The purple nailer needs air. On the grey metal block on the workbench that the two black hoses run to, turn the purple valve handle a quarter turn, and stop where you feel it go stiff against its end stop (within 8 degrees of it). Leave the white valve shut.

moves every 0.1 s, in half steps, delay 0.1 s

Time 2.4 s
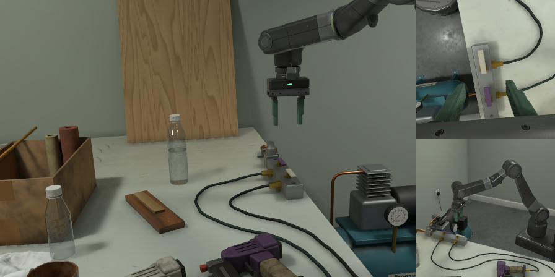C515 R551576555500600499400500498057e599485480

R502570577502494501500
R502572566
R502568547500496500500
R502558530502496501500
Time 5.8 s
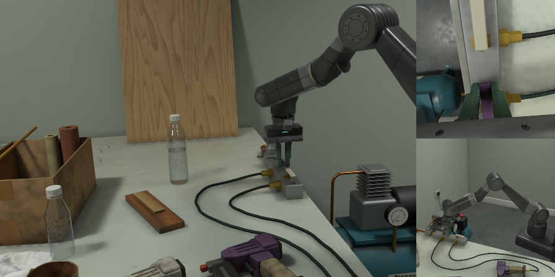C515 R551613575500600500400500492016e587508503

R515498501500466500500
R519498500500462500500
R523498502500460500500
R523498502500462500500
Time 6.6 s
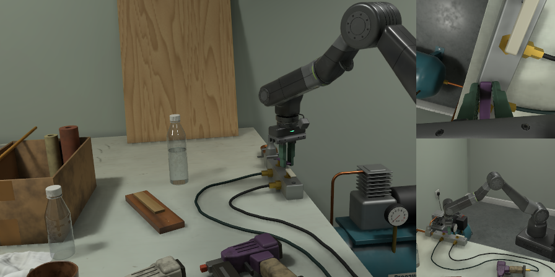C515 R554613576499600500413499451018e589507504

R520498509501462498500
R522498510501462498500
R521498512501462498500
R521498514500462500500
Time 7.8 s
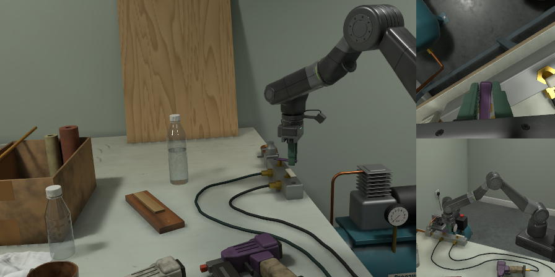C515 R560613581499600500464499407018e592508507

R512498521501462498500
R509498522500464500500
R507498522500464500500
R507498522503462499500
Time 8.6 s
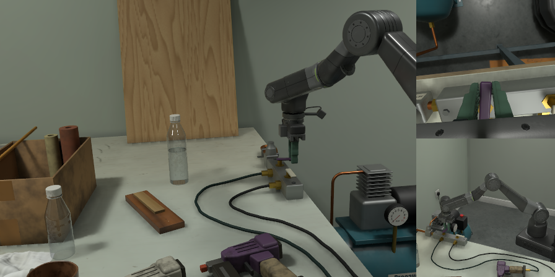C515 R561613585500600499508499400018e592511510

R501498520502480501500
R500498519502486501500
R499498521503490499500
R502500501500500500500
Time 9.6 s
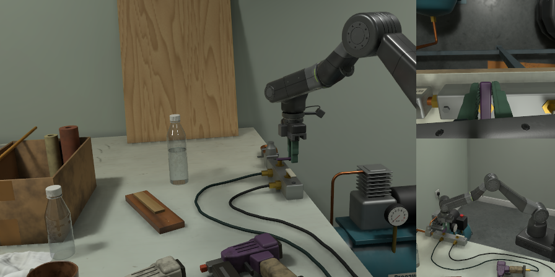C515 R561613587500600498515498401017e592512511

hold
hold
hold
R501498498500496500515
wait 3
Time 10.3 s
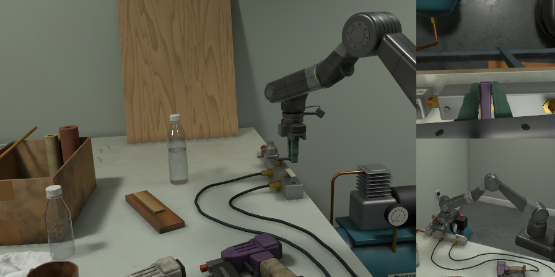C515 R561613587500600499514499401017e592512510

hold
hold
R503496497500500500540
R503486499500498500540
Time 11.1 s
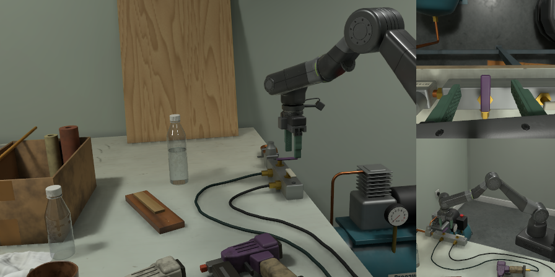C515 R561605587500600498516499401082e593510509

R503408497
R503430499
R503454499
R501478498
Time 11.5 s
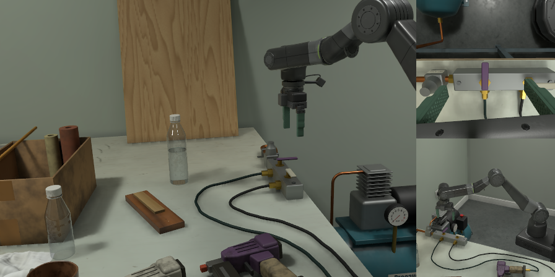C515 R561588587500600499516499401110e596504505

R501490498
hold
hold
hold
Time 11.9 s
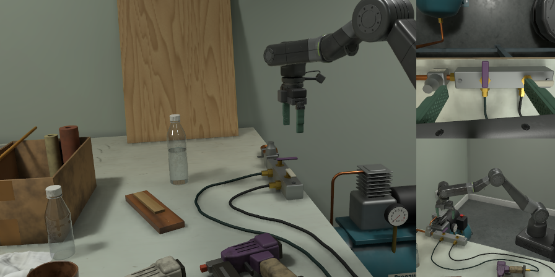C515 R561586587500600498516498401110e596503505

hold
hold
hold
hold
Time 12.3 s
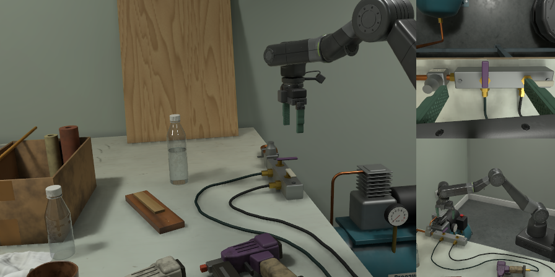C515 R561586587500600498516498401110e596503505

hold
hold
hold
hold
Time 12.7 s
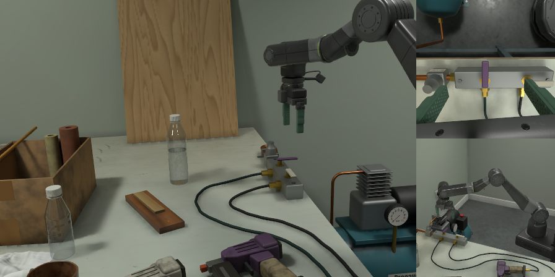C515 R561586587500600498516498401110e596503505

done
